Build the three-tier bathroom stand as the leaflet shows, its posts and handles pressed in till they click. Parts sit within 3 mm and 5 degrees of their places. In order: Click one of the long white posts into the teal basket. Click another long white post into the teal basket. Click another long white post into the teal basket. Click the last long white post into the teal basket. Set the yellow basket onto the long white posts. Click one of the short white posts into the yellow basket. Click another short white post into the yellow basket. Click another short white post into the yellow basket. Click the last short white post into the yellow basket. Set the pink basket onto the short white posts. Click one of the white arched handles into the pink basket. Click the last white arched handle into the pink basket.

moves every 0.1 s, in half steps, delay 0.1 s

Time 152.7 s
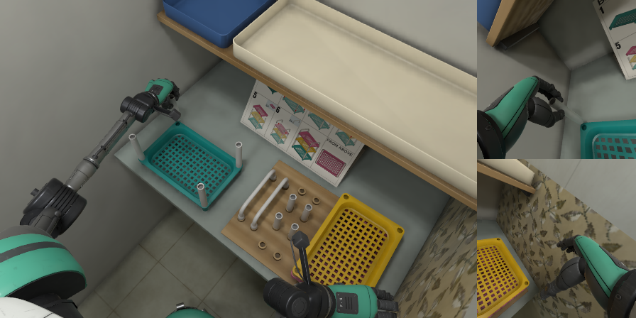C560 R559692280534594508594467489096t515488623i521606624m504606625r487607622l472604602e521696203 L444727439509594533472534410013t515470624i524442625m506442625r490457556l478458551e402676324

hold
hold
L506500499496500502500
L504502500495500502500
L503502501493500503500
L503502503491500504500
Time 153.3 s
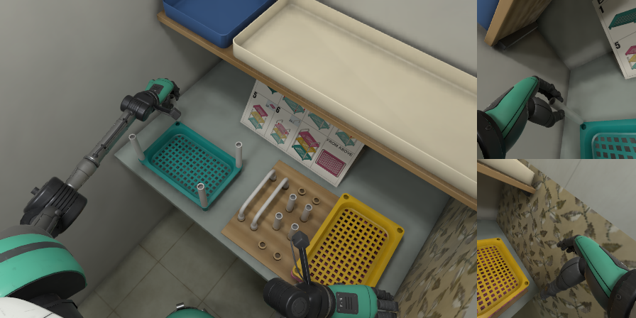C560 R559692280534594508594467489096t515488623i521606624m504606625r487607622l472604602e521696203 L444727439508595531472532409013t515470624i524442625m506442625r490457556l478458551e402675325

L505500502491500504500
hold
L504504500496500502500
L506510499
L506514499
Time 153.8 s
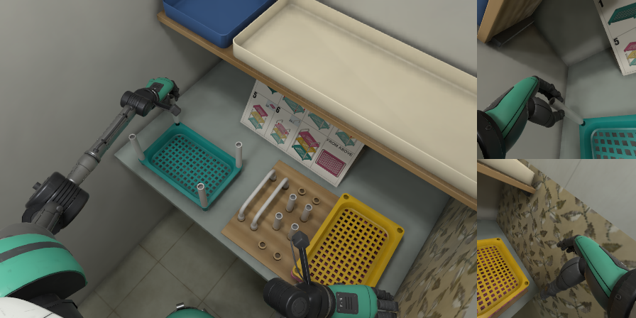C560 R559692280534594508594467489096t515488623i521606624m504606625r487607622l472604602e521696203 L443728439506597525472526408013t515470624i524442625m506442625r490457556l478458551e404673327

L506518499
L507518501
L507516501
L506510499
hold
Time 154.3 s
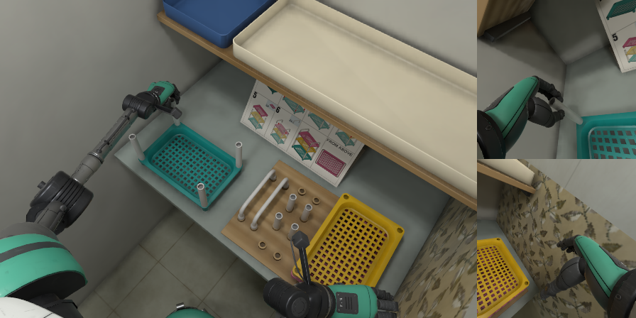C560 R559692280534594508594467489096t515488623i521606624m504606625r487607622l472604602e521696203 L443732439506597525472526408013t515470624i524442625m506442625r490457556l478458551e406673328

hold
hold
hold
L506508499t504476491i497511496m499509496
L506516499t504475490i497512496
L506522499
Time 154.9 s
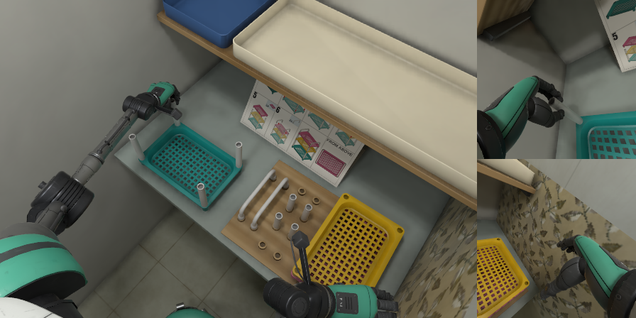C560 R559692280534594508594467489096t515488623i521606624m504606625r487607622l472604602e521696204 L443733439507597525472526408013t515469624i524441625m506441625r490457556l478458551e406673327

L505526498t504476491m500510496
Lt504478492i497515495m500512496
hold
L503512497t502479492i497514495m500513494
L503504497
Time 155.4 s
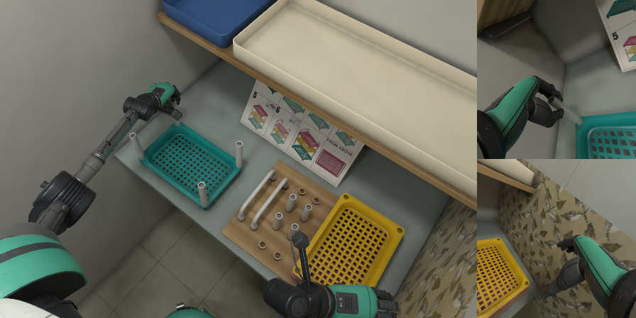C560 R559692280534594509594467489096t515488623i521606624m504606625r487607622l472604602e521696204 L443734439507596526472527408012t515467623i524440626m506440626r490457556l478458551e407673328

L505494498
L506488499
L507488501
hold
L506496499
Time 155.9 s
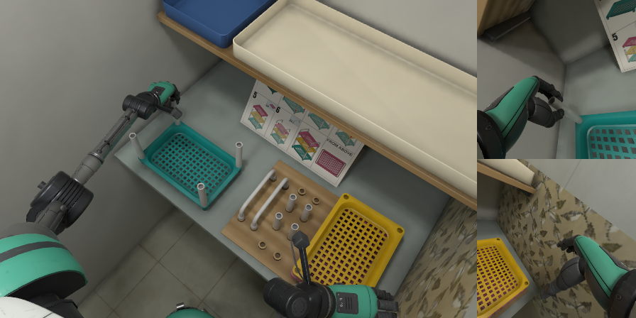C560 R559692280534594508594467489096t515488623i521606624m504606625r487607622l472604602e521696203 L443732439506597525472526408012t515468623i524441626m507441625r490457556l478458551e406673327

hold
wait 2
L506502499t501488497i499506498m499506498
L506506499t500499500i500501500m500501500
L507506501t500501500i500499500m500499500
Lt500501500i500498500m501498500
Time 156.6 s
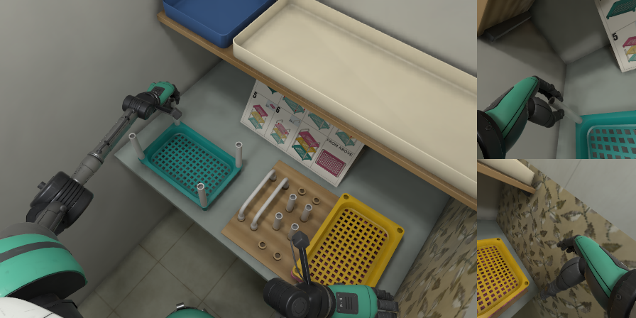C560 R559692280534594508594467489096t515488623i521606624m504606625r487607622l472604602e521696204 L443733439506597525472526408014t515469624i524440626m506441626r490457556l478458551e406673327

Lt500501499i500498499m500498499
L506496499t500502500i500497500m500497500
L506480499t500508500i499490500m500489500r500502504l501502503
L505464498t500513501i499486500m500485500l500501503
L514454487500502500500t500517501i499483500m500483500r500502507l501502506
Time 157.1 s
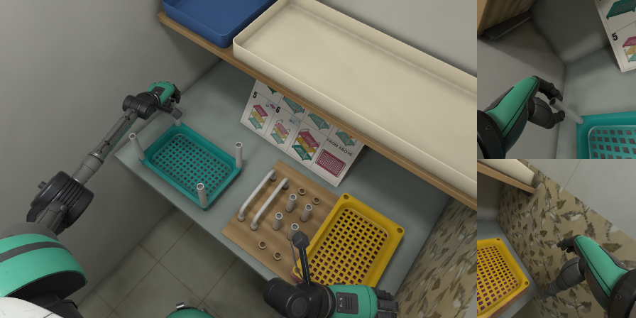C560 R559692280534594508594467489096t515488623i521606624m504606625r487607622l472604602e521696204 L443732439506597525472526408023t515473624i524435626m507435626r490457556l478458551e406673327

L526456474498504501500t500518500i500483499m500484499r500500504l500501503
L546470450497506503500t500511500i500489500m500489500r500500504
L562484427497508503500i500494500l500500502
L572494414498510501500t500501500r500500502
L573498411498512501500r500500502
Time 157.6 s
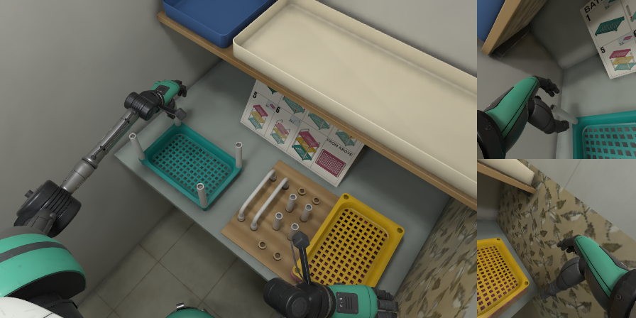C560 R559692280534594508594467489096t515488623i521606624m504606625r487607622l472604602e521696203 L451723429506597524468525409066t515494625i524413626m507413625r490459564l478460556e398677322

L572502410496512502500l501500502e483520470
L572502410497512503500r500501501
L574506409499514503500
L574508411498514501500
L573510411500514500500
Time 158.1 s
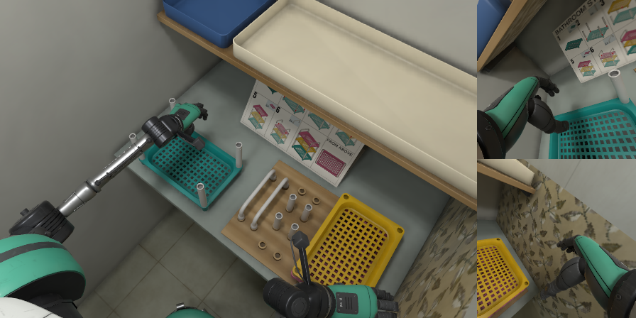C560 R559692280534594508594467489096t515488623i521606624m504606625r487607622l472604602e521696204 L466722408507597523459524412066t515494625i524413626m507413626r490460566l479460559e395683313

L572510410501514502500
L572510410503514501500
L572512410502514499500
L572514410502516499500
L570516410502516499500
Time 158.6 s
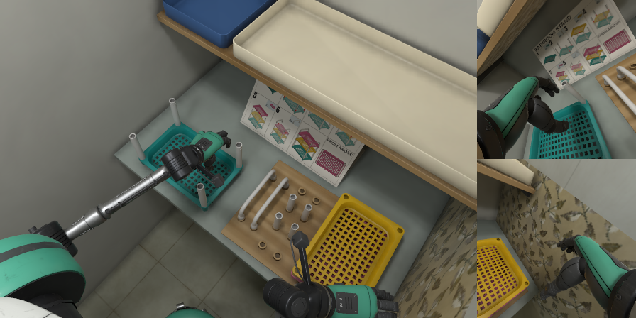C560 R559692280534594508594467489096t515488623i521606624m504606625r487607622l472604602e521696204 L484725383511597523448525419066t515494625i524413626m507413626r490460566l479460559e397689304

L570516410502518499500
L570516410502518499500
L570518410504520498500e516514476
L570518410504520498500e516512478
L571520412501522497500
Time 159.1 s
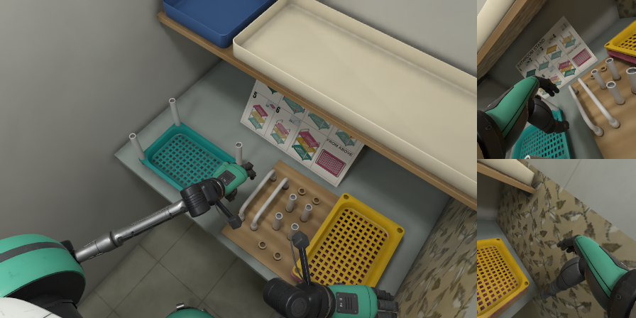C560 R559692280534594508594467489096t515488623i521606624m504606625r487607622l472604602e521696204 L499729362515596523437528427066t515494625i524413626m507413626r490460566l479460559e401694296

L571520412501522497500
L571522412501524497500
L571522412501526497500
L570522415500526496500
L570524415500528496500
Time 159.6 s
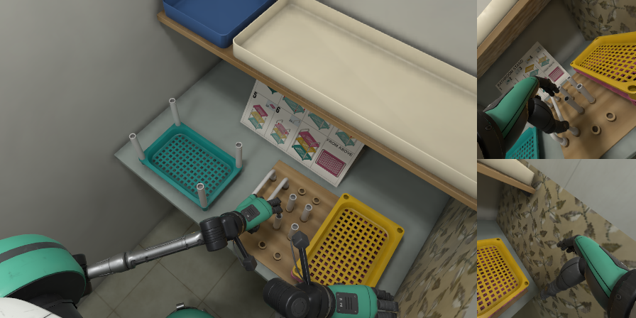C560 R559692280534594508594467489096t515488623i521606624m504606625r487607622l472604602e521696204 L518734336523595521424531443066t515494625i524413626m507413626r490460566l479460559e407697291

L570524415498530496500
L568526416498530496500
L564530422498528496500
L556536434498524496500
L539538459499516498500
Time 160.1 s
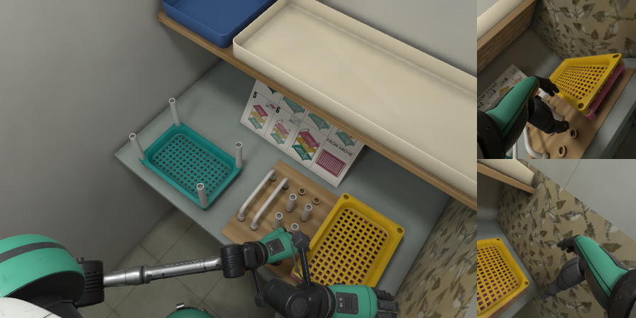C560 R559692279534594508594467489096t515488623i521606624m504606625r487607622l472604602e521696204 L533739316530594515414534462066t515494625i524413626m507413626r490460566l479460559e415698289

L521536482497508499500
L511524495
hold
hold
hold
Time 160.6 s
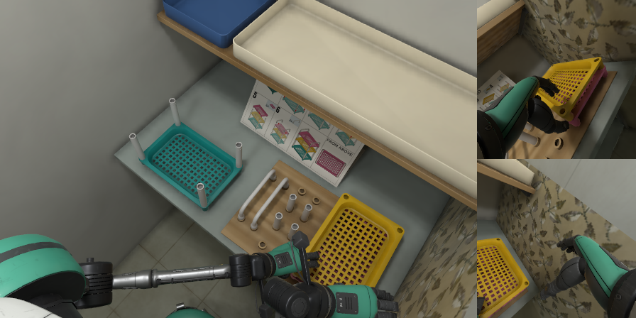C560 R559692280534594508594467489096t515488623i521606624m504606625r487607622l472604602e521696204 L539747309533594511411535471066t515494625i524413626m507413626r490460566l479460559e419698289

L504502500501500502500
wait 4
L507504501
L507506501
hold
hold
hold
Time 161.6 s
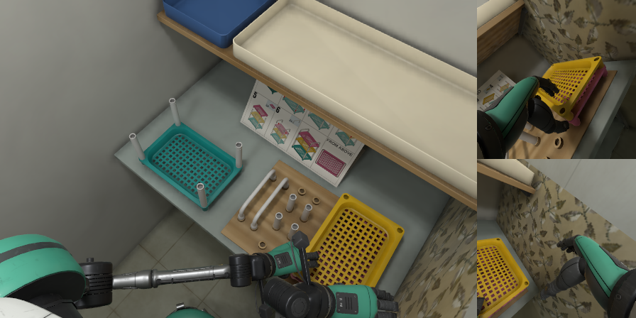C560 R559692279534594508594467489096t515488623i521606624m504606625r487607622l472604602e521696204 L539747309533594511411535471066t515494625i524413626m507413626r490460566l479460559e419698289

L506518499t500496500i500504500m500505500
L506532499
L506538499t500496500i500504500m500505500
L507534501t500496500i500504500m500505500
L507524501t500496500i500505500m500506500
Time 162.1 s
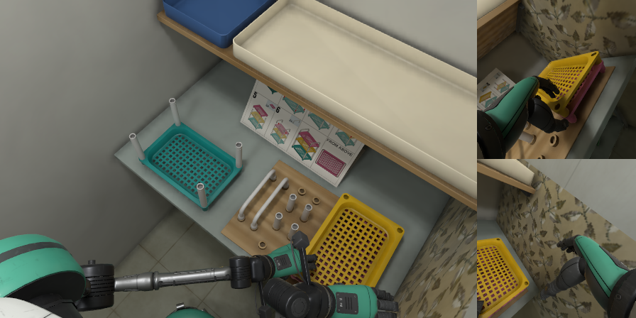C560 R559692279534594508594467489096t515488623i521606624m504606625r487607622l472604602e521696204 L539752309533594511411535471058t515490625i524417626m507418626r490460566l479460559e420698288

L507510501t500496500i500505500m500506500
Lt500496500i500505500m500506500
Lt500496500i500505500m500500499
Lt500496500i500505500
Lt500496500i500506500
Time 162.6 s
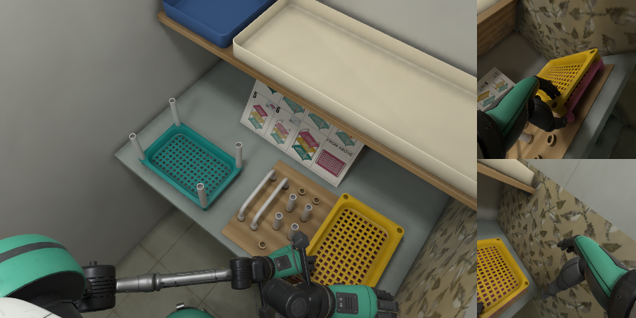C560 R559692279534594508594467489096t515488623i521606624m504606625r487607622l472604602e521696204 L539754309533594511411535471046t515484625i524425626m507422626r490460566l479460559e421698287

Lt500496500i500506500
Lt500496500i500506500
Lt500495500i500506500
Lt500495500i500501500
Lt500495499i500505499m499502500
Lt501483496i499511497m499508499r500500498l500500498
Lt502472491i498517495m499514497r500500497
L506502499500500500500t503469489i498519494m500515496l501500497
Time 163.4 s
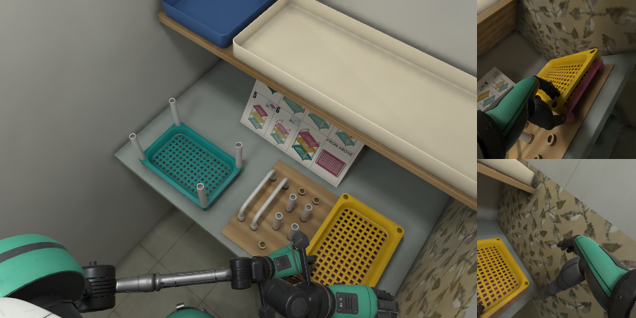C560 R559692280534594508594467489096t515488623i521606624m504606625r487607622l472604602e521696204 L539754309533594511411535471036t515478624i524431626m506423625r490460565l479460559e421698287

L506494499501500497500t503468489i497520494m500516495r500500497
L506484499502500495500r500500497l501499498
L504476500l500500498
L505472502r500500497l500500498e490498511
L507470501e491496515
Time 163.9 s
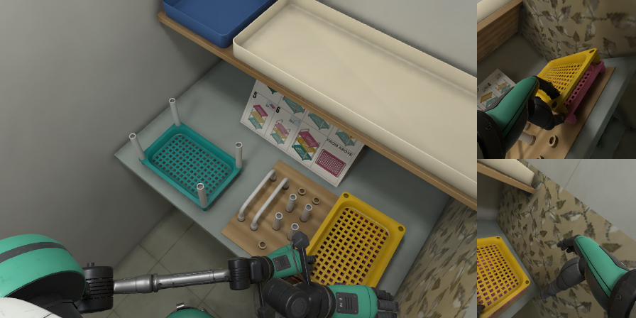C560 R559692279534594508594467489096t515488623i521606624m504606625r487607622l472604602e521696204 L539752308535593512412537471034t515476624i523431626m507424625r490460561l479460555e419699286

L509470500r500499497l500499498
L506482499
hold
Lt504468489r500499498l500499498
hold
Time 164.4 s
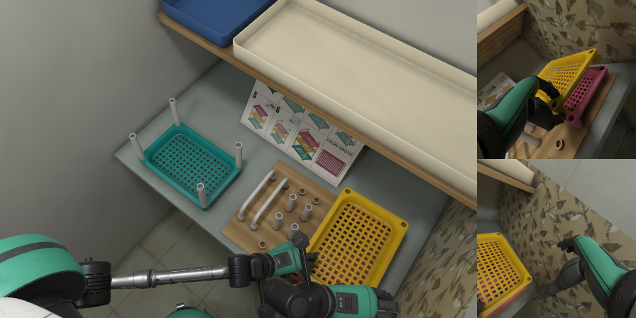C560 R559692280534594508594467489096t515488623i521606624m504606625r487607622l472604602e521696204 L539746309535593512412537471033t515477624i523431626m507425625r490459558l478459553e418698289

L506502499501500497500
Lr500498499
hold
hold
L501490508
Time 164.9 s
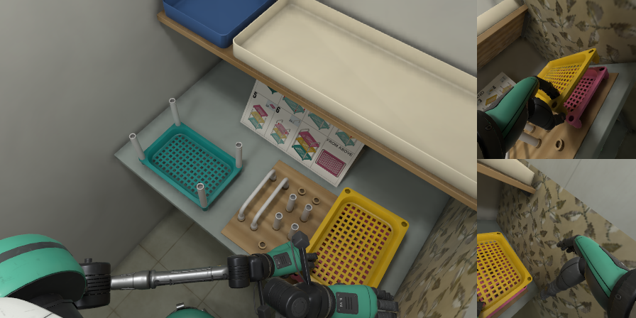C560 R559692280534594508594467489096t515488623i521606624m504606625r487607622l472604602e521696204 L539746308536593512412538471033t515477624i523431626m507425625r490458556l478458551e418698288

L495476519500498500500
L485462535501494502500
L473456549501492502500
L464448562501488502500
L456442569501482502500
